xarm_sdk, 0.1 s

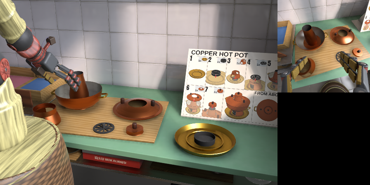R 477 57 983, 61 -12 -78, -19 -98 1, 114. Camera -525 -562 1419, 88 28 -39, 29 -96 -3
arm.set_servo_cartesian([477.1, 56.7, 983.2, 179.2, -38.7, -10.2])
arm.set_gripper_position(734)

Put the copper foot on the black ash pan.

arm.set_servo_cartesian([474.4, 115.0, 975.4, 179.9, -38.5, -8.7])
